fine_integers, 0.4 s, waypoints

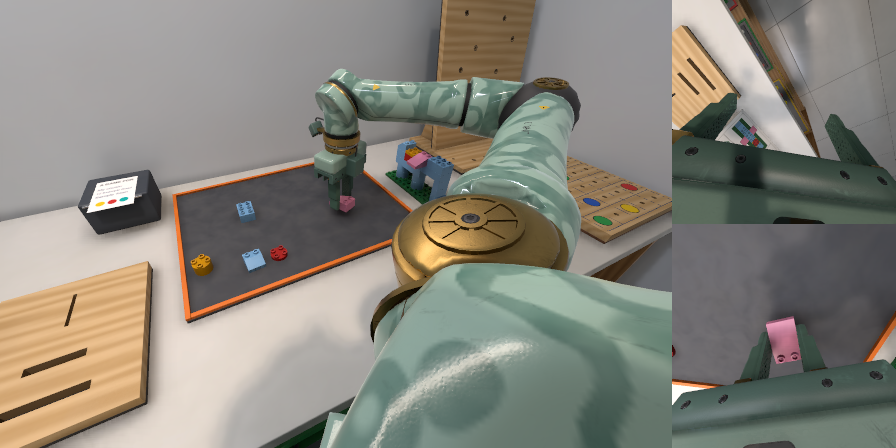R 346 -571 40, 0 -1 -100, -37 -93 1, 31. L 511 110 236, 1 0 -100, 0 100 0, 110. Base. Head -73 39. Camera 207 -82 389, 23 -74 -64, -96 -29 0
34556,-57140,4042,30724,-5878,51,3089,51064,11006,23595,-36,31360,-54,11000,0,0,0,-12728,6882

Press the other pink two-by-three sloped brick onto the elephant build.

32089,-59456,9231,28848,-12103,32,2090,51073,11007,23591,-36,31359,-57,11000,-19,0,2,-12725,6881
